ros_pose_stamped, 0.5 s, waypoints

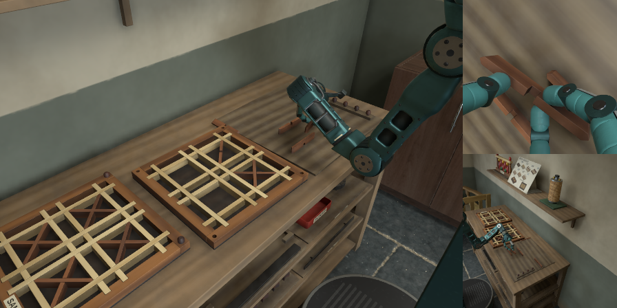R 463 -143 94, 12 -39 -91, -17 90 -41, 27, tips 0 -40 153, 11 6 153, -11 6 153. Base. Camera -98 803 745, 57 -56 -60, -70 -71 0
pose: {position: {x: 0.4630, y: -0.1435, z: 0.0945}, orientation: {x: -0.095, y: 0.973, z: -0.206, w: 0.041}}
gripper: {position: 0.0272}
thumb: {thumb_x: 0.0000, thumb_y: -0.0404, thumb_z: 0.1526}
index: {index_x: 0.0109, index_y: 0.0063, index_z: 0.1528}
middle: {middle_x: -0.0110, middle_y: 0.0064, middle_z: 0.1528}
base: {forward: 0.0000, left: 0.0000, turn_left: 0.000}

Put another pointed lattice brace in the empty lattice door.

pose: {position: {x: 0.4619, y: 0.0561, z: 0.0949}, orientation: {x: -0.212, y: 0.956, z: -0.193, w: 0.069}}
gripper: {position: 0.0136}
thumb: {thumb_x: 0.0000, thumb_y: -0.0406, thumb_z: 0.1526}
index: {index_x: 0.0031, index_y: 0.0024, index_z: 0.1490}
middle: {middle_x: -0.0030, middle_y: 0.0016, middle_z: 0.1487}
